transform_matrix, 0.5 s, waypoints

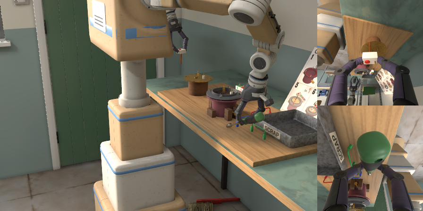R 282 -373 92, 0 27 -96, -100 1 0, 20, tips 0 -19 146, 0 18 147. L 332 268 219, 13 -46 -88, 97 26 0, 31, tips 0 24 146, 0 -23 146. Base. Camera -451 -1400 591, 35 87 -34, 93 -37 -1
right matrix: -0.005 -1.000 0.002 0.282 -0.963 0.006 0.270 -0.373 -0.270 0.000 -0.963 0.092; gripper: 0.020; thumb: 0.000 -0.019 0.146; index: 0.000 0.018 0.147
left matrix: -0.227 0.966 0.126 0.332 0.847 0.259 -0.464 0.268 -0.481 0.001 -0.877 0.219; gripper: 0.031; thumb: 0.000 0.024 0.146; index: 0.000 -0.023 0.146
base: 0.000 0.000 0.000

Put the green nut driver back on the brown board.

right matrix: -0.009 -1.000 -0.001 0.283 -1.000 0.009 0.028 -0.391 -0.028 0.001 -1.000 0.043; gripper: 0.006; thumb: 0.000 -0.009 0.143; index: 0.000 0.006 0.143
left matrix: -0.227 0.966 0.126 0.331 0.847 0.259 -0.464 0.269 -0.480 0.001 -0.877 0.219; gripper: 0.016; thumb: 0.000 0.013 0.142; index: 0.000 -0.007 0.141
